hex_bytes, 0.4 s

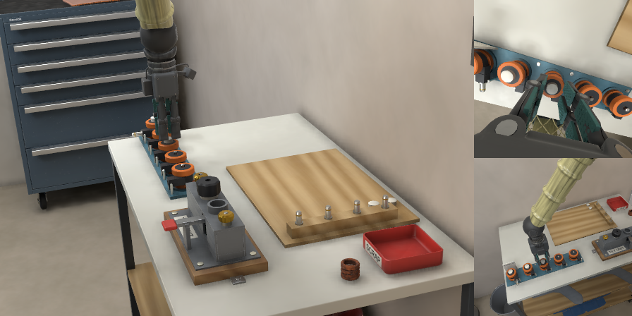R -200 599 1679, 0 100 0, 28 0 -96, 32. Camera 686, -2 38 93, 100 6 0

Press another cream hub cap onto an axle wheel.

9739D57A5800800800B71
